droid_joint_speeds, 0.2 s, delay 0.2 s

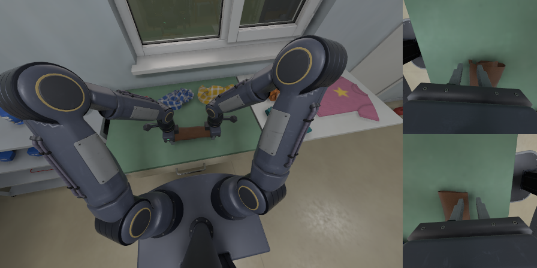R joints -16 33 -4 120 -30 36 -47, 378 -135 796, 0 0 -100, -100 7 0, 28. L joints -22 38 -2 115 -29 39 -49, 390 80 795, 0 0 -100, 100 -7 0, 32. Torso joints 435. Base. Head -10 60. Camera 38 -12 1432, 49 -9 -87, -18 -98 0

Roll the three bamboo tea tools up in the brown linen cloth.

[0.00, 0.11, -0.05, 0.01, -0.06, -0.13, 0.04, 0.75, -0.01, 0.11, -0.03, 0.00, -0.04, -0.10, 0.05, 0.71, 0.000, 0.000, 0.000, 0.00, 0.00, 0.00]
